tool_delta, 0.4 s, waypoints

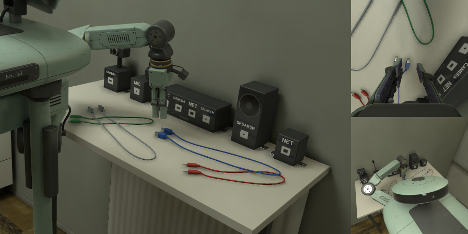R 12 513 1299, 11 99 8, 28 -11 96, 35. Base. Camera 592, 4 38 92, 99 -11 0

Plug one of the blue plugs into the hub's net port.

R465491528513508523491 B499500500
